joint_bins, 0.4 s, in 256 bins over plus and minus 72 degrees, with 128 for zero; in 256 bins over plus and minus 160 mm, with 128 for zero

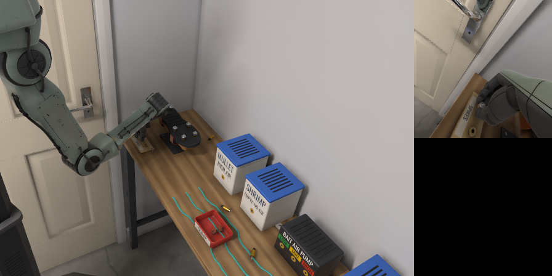R joints 1 12 91 34 -89 -65, 571 117 29, 0 0 -100, 37 93 0, 13, tips 20 40 149, 31 69 151, 8 74 150, -13 48 80. Torso joints 749. Base. Camera -297 -788 1014, 66 43 -62, 60 -79 9

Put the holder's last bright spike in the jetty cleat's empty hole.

128 130 133 129 119 128 0 129 137 126 127 125 127 127 125 127 128 128 124 128 128 128 128
